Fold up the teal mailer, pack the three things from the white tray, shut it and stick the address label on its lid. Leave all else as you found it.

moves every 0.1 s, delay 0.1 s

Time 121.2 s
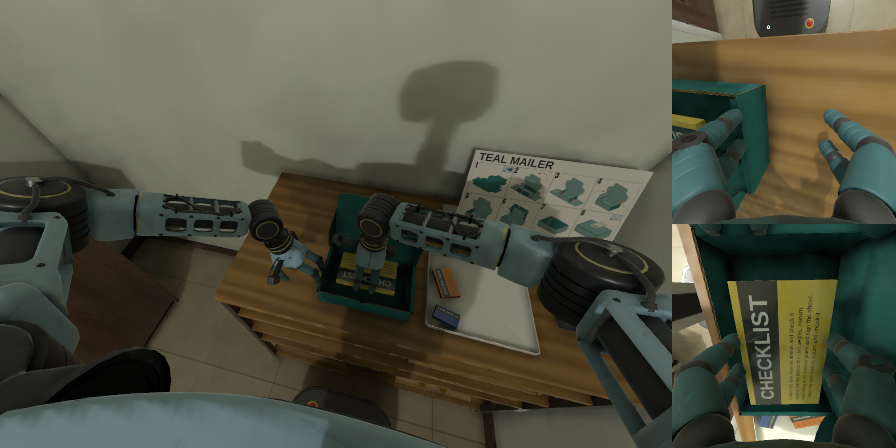C553 R520652327501600499523501597085t519449632i519550632m481550632r481449631e580575284 L477656328527596494407528522082t519548631i519450631m481450631r481548631e402566302

R503544500e487517496
R503536499t500507501i499487501m499488501r499513501
R502523499t500502500i500496500m500496500r500504500
Rt500499500i500501500m500501500r500499500
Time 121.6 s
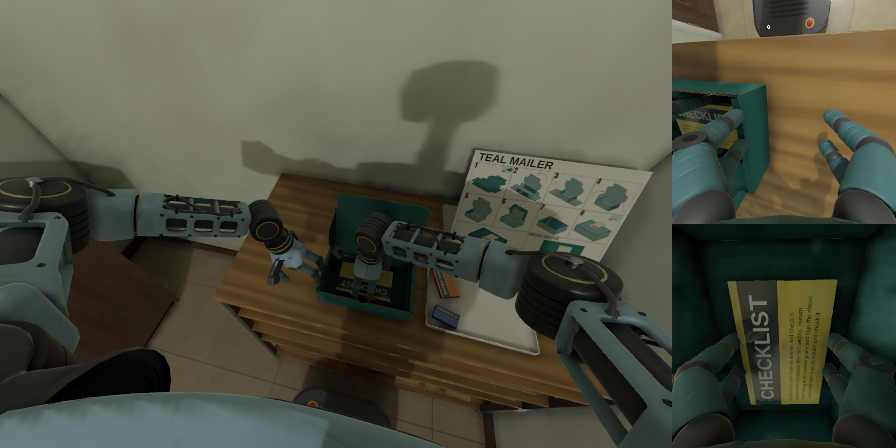C553 R520666328500600499523500597085t519449632i519550632m481550632r481449631e575581283 L477656328527596494407528522080t519548631i519451631m481451631r481548631e402566302

Rt500497500i500503500m500503500r500497500 Li500505502
Rt500496500i500504500m500504500r500496500 Lm500505501
hold
Ri500503500r500497500 Li500506501
Rt500499500m500502500 Lm500505500
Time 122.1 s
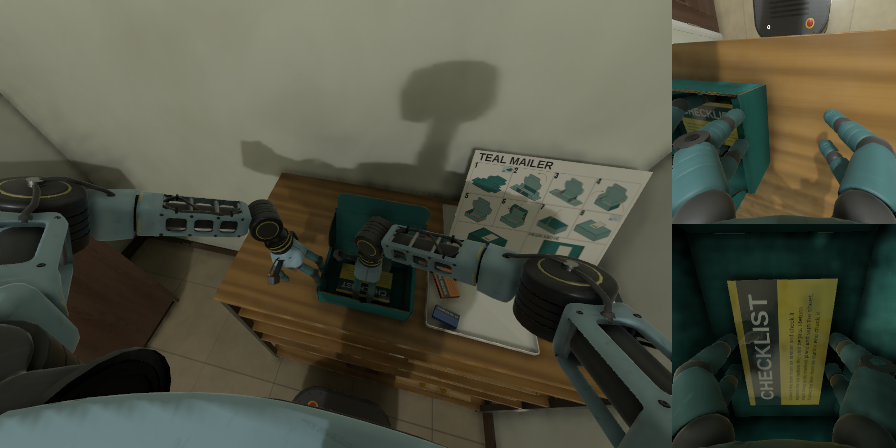C553 R520668328500600500523500597094t519445631i519554631m481555632r481445631e574583283 L477656328527596494407528522080t519548631i519451632m481452631r481548631e402566302

Rt500499500i500502500
Li500506500
hold
Rt500499500
Lm500505501
hold
Li500505501
hold
R501500500
hold
Lm500505501
R501500499
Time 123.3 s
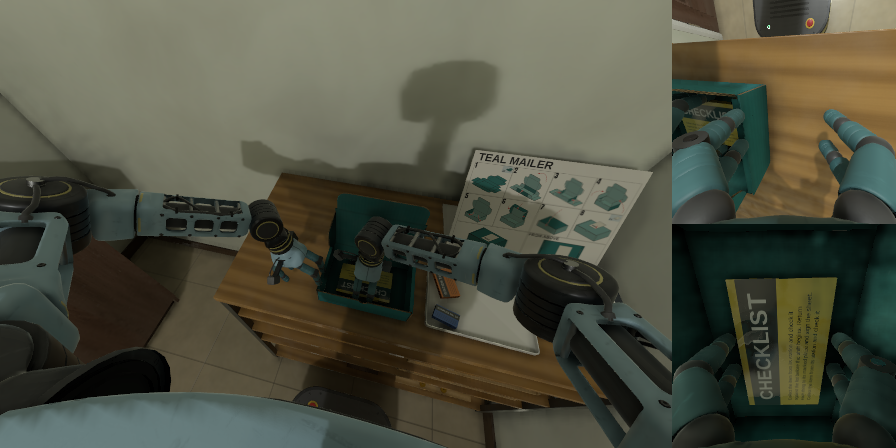C553 R521668328500600500523500597098t519443631i519557631m481556632r481443631e574583283 L477656328527596494407528522080t519548631i519452631m481452631r481548631e402566302

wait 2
R501477499
R501455499t500505500i500495500m500496500r500505500
R502442496500497500500t500511500i500489500m500490500r500512500
R504446491499493500500t500511500i500489500m500490500e520474504
